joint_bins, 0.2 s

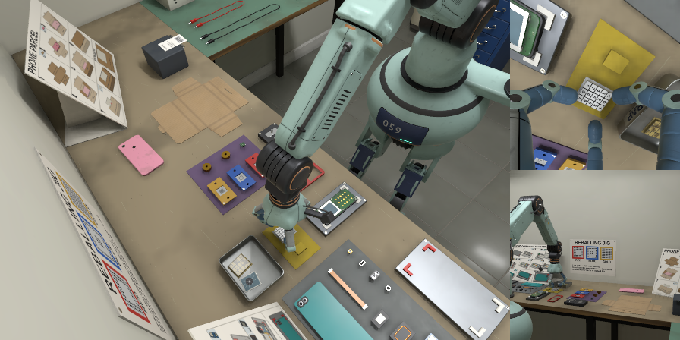R joints 6 43 89 2 42 3, 538 -57 850, -1 1 -100, 98 -18 -1, 45, tips 0 -31 133, 26 15 133, -26 15 133. Torso joints 280. Base. Camera 801 137 1548, -41 -42 -81, -65 76 -6

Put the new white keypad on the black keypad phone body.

128 129 128 128 127 128 80 128 128 128 128 128 128 128 128 128 128 128 128 128
